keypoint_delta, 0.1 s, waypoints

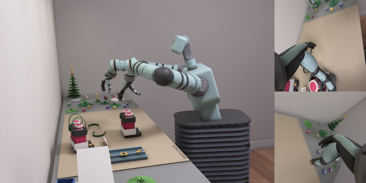R -223 369 1870, 1 100 1, -69 0 73, 53, tips 12 7 104, 18 72 105, 3 73 105. L -50 364 1574, 31 95 -11, 80 -32 -51, 81, tips 12 31 89, 18 -110 89, 4 -111 91. Base. Camera 539, -1 20 98, 100 3 0

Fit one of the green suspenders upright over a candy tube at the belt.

R500501501503500496497500503t500500500i500500500m500500500 L500500501501500499501499499t500500500i500500501m500500500 B502508477
